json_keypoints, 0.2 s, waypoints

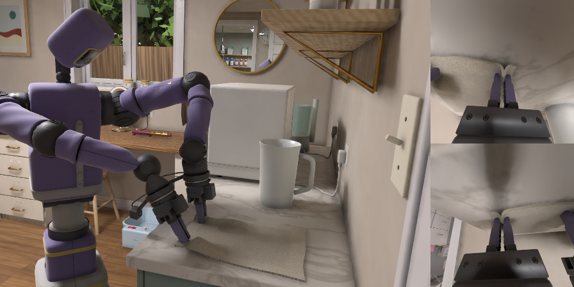R 431 201 900, 38 36 -85, -69 73 0, 5. L 354 288 898, 13 12 -98, -68 73 0, 6. Camera 1111 -112 1280, -85 48 -21, 49 87 4
{"right": {"points": [385.0, 157.3, 1002.1, 439.6, 191.7, 900.2, 422.6, 209.6, 900.2]}, "left": {"points": [339.1, 273.6, 1016.5, 345.4, 297.7, 898.4, 362.9, 279.1, 898.3]}}

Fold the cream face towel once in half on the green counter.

{"right": {"points": [383.6, 155.7, 1031.0, 438.8, 189.7, 929.2, 420.8, 208.7, 929.1]}, "left": {"points": [337.2, 272.4, 1042.8, 343.3, 296.8, 924.7, 361.7, 277.2, 924.7]}}
